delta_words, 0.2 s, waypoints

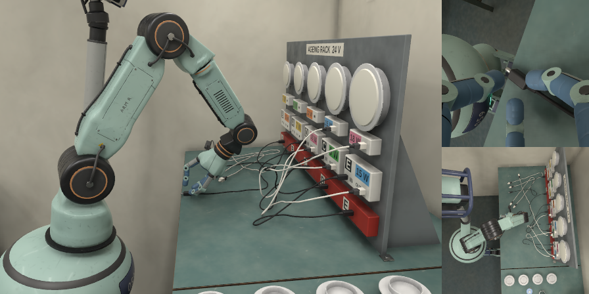R -110 421 986, -66 75 11, 74 67 -13, 24, tips 0 -20 147, 17 10 146, -17 10 146. Base. Camera 1252, -1 29 96, 100 4 0

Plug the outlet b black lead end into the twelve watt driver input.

R left 10 down 6 away 2 tipaway 0 open 1t500500500i500500500m500500500 B500500500
